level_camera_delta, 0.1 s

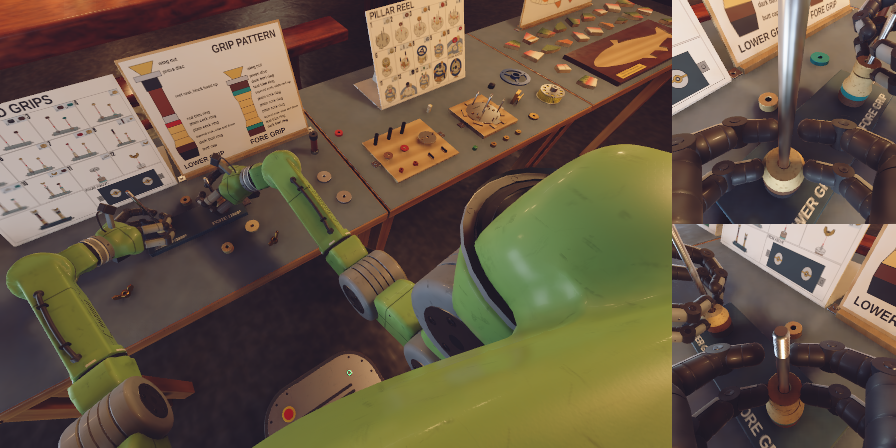R -330 574 457, -86 50 14, 16 0 99, 14, tips 18 -21 129, 18 10 127, -18 19 130, -18 -19 130. L -440 593 391, 28 50 82, 95 0 -32, 11, tips 18 17 128, 18 -10 127, -18 -23 130, -18 23 131. Base. Camera 1454, 0 85 53, 100 0 0

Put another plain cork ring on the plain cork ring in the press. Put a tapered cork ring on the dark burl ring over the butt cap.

R500502500500500500508t500496501i500509502m500500498r500500498 L500502500500500500509t500506501i500491502m500502498r500498498 B500500500
